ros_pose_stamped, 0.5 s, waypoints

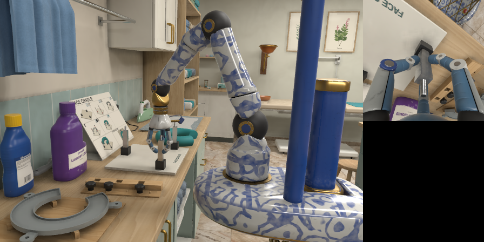R 397 -166 96, 0 0 -100, -2 100 0, 19, tips 0 -16 145, 16 9 145, -15 8 145. Base. Camera 121 964 452, 16 -97 -20, -98 -17 2
pose: {position: {x: 0.3967, y: -0.1662, z: 0.0959}, orientation: {x: 0.010, y: -1.000, z: 0.002, w: 0.002}}
gripper: {position: 0.0186}
thumb: {thumb_x: 0.0000, thumb_y: -0.0164, thumb_z: 0.1450}
index: {index_x: 0.0163, index_y: 0.0091, index_z: 0.1454}
middle: {middle_x: -0.0147, middle_y: 0.0082, middle_z: 0.1454}
base: {forward: 0.0000, left: 0.0000, turn_left: 0.000}

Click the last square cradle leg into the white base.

pose: {position: {x: 0.3964, y: -0.1660, z: 0.0931}, orientation: {x: 0.008, y: -1.000, z: 0.001, w: -0.002}}
gripper: {position: 0.0019}
thumb: {thumb_x: 0.0000, thumb_y: 0.0056, thumb_z: 0.1320}
index: {index_x: -0.0147, index_y: -0.0059, index_z: 0.1234}
middle: {middle_x: 0.0154, middle_y: -0.0068, middle_z: 0.1234}
base: {forward: 0.0001, left: -0.0003, turn_left: 0.000}
